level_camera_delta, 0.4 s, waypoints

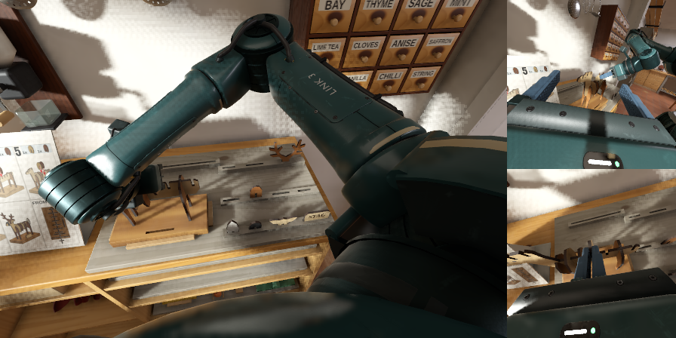R -230 332 325, -12 65 75, 99 0 17, 5. L -490 261 173, 69 -10 72, 72 -1 -69, 110. Base. Head -40 44. Camera 540, 0 69 72, 100 0 0

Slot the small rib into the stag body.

R500507500500500500495 L500500500 B500500500
